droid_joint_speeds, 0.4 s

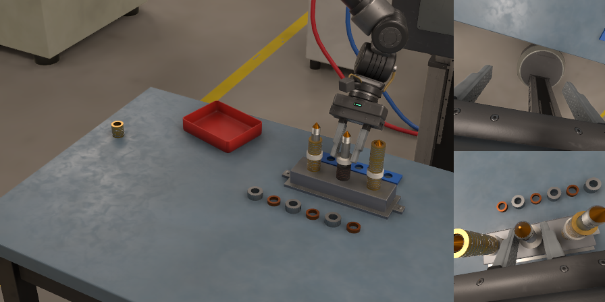R joints 114 7 -127 123 -66 -34 26, 548 -129 952, 64 -3 -77, -4 -100 0, 34. L joints 136 36 -100 140 -72 37 -163, 347 215 1117, 0 0 -100, 0 -100 0, 110. Torso joints 714. Base. Camera 1846 272 1851, -74 -39 -55, -46 89 -1

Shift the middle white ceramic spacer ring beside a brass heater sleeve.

[0.34, 0.09, 0.16, 0.08, -0.01, 0.36, -0.06, 0.74, 0.00, 0.00, 0.00, 0.00, 0.00, 0.00, -0.01, 0.00, 0.000, 0.000, 0.000, 0.000]
